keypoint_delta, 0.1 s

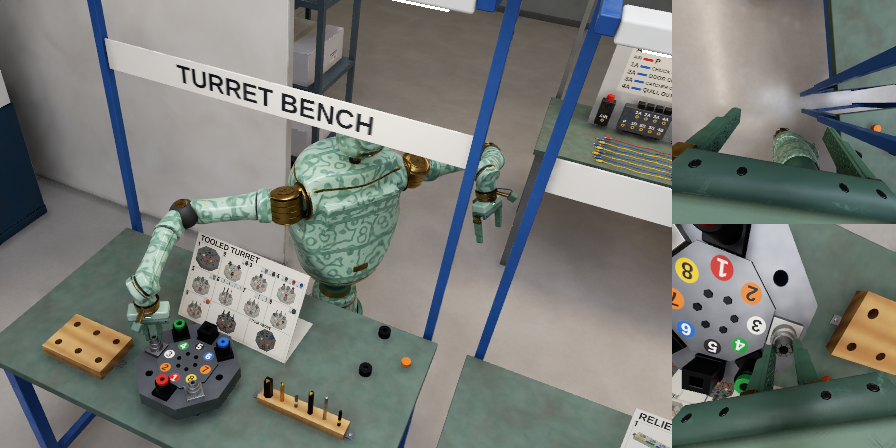R -445 1355 1116, 1 100 0, -99 1 -15, 24. L 593 1181 1476, 25 94 -21, -68 1 -74, 110. Base. Camera 1511, 4 63 78, 100 -7 0

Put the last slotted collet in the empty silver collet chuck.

R501507500490501499510501502 L500500500 B500500500
